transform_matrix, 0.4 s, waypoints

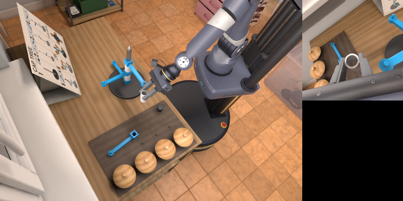R 530 189 194, 70 20 -69, 14 -98 -15, 30. Base. Camera 707 644 1005, -21 -45 -87, -97 20 13
matrix: 0.703 0.141 0.697 0.530 -0.006 -0.979 0.204 0.189 0.711 -0.147 -0.688 0.194; gripper: 0.030
base: 0.000 0.000 0.000

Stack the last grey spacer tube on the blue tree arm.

matrix: 0.646 0.381 0.662 0.537 0.213 -0.922 0.323 0.099 0.733 -0.068 -0.677 0.318; gripper: 0.019
